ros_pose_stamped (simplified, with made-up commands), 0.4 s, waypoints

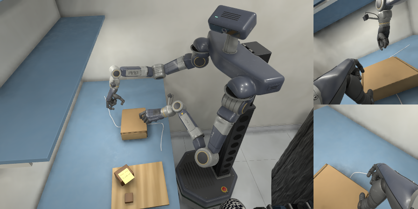R 624 -216 124, -39 30 -87, 91 -2 -41, 33, tips 16 13 111, 15 80 113, 6 44 74, -10 40 66, -22 39 60. L 465 -55 121, 37 -30 -88, -91 6 -40, 34, tips 16 -11 115, 16 -77 108, 7 -44 74, -10 -40 66, -22 -39 60. Base. Camera 576 809 1026, -15 -73 -67, -97 23 -3
right_pose: {position: {x: 0.6243, y: -0.2162, z: 0.1236}, orientation: {x: -0.711, y: -0.656, z: 0.043, w: 0.250}}
right_gripper: {position: 0.0333}
right_thumb: {thumb_x: 0.0159, thumb_y: 0.0134, thumb_z: 0.1115}
right_index: {index_x: 0.0152, index_y: 0.0796, index_z: 0.1132}
right_middle: {middle_x: 0.0060, middle_y: 0.0439, middle_z: 0.0744}
right_ring: {ring_x: -0.0099, ring_y: 0.0399, ring_z: 0.0661}
right_little: {little_x: -0.0216, little_y: 0.0392, little_z: 0.0595}
left_pose: {position: {x: 0.4650, y: -0.0551, z: 0.1214}, orientation: {x: -0.643, y: 0.725, z: -0.242, w: 0.042}}
left_gripper: {position: 0.0342}
left_thumb: {thumb_x: 0.0159, thumb_y: -0.0110, thumb_z: 0.1148}
left_index: {index_x: 0.0162, index_y: -0.0769, index_z: 0.1082}
left_middle: {middle_x: 0.0065, middle_y: -0.0436, middle_z: 0.0745}
left_ring: {ring_x: -0.0101, ring_y: -0.0401, ring_z: 0.0665}
left_little: {little_x: -0.0217, little_y: -0.0394, little_z: 0.0599}
base: {forward: 0.0000, left: 0.0000, turn_left: 0.000}

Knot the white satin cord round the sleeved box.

right_pose: {position: {x: 0.6583, y: -0.2986, z: 0.1135}, orientation: {x: -0.749, y: -0.646, z: 0.024, w: 0.144}}
right_gripper: {position: 0.0119}
right_thumb: {thumb_x: 0.0172, thumb_y: 0.0274, thumb_z: 0.1062}
right_index: {index_x: 0.0168, index_y: 0.0681, index_z: 0.1070}
right_middle: {middle_x: 0.0061, middle_y: 0.0437, middle_z: 0.0746}
right_ring: {ring_x: -0.0100, ring_y: 0.0399, ring_z: 0.0660}
right_little: {little_x: -0.0214, little_y: 0.0392, little_z: 0.0594}
left_pose: {position: {x: 0.4392, y: -0.0063, z: 0.1096}, orientation: {x: -0.616, y: 0.777, z: -0.128, w: 0.023}}
left_gripper: {position: 0.0140}
left_thumb: {thumb_x: 0.0174, thumb_y: -0.0274, thumb_z: 0.1063}
left_index: {index_x: 0.0172, index_y: -0.0664, index_z: 0.1076}
left_middle: {middle_x: 0.0066, middle_y: -0.0439, middle_z: 0.0748}
left_ring: {ring_x: -0.0102, ring_y: -0.0400, ring_z: 0.0663}
left_little: {little_x: -0.0210, little_y: -0.0386, little_z: 0.0599}
base: {forward: 0.0001, left: 0.0000, turn_left: 0.000}
